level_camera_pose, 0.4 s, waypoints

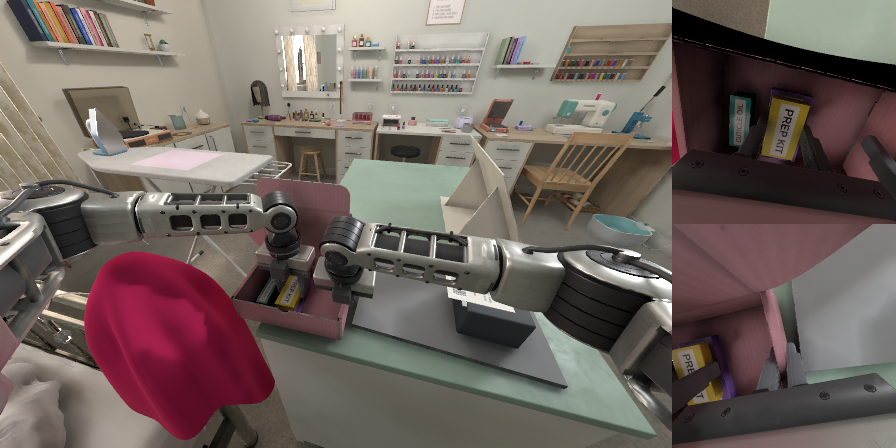R 24 415 320, 6 97 24, 97 0 -23, 9. L -102 416 348, 1 100 0, 97 0 -24, 44. Base. Head 16 34. Camera 454, 0 56 83, 100 0 0
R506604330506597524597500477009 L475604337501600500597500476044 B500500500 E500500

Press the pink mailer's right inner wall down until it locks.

R507603332513585551597499477000 L474605337500600500597500476034
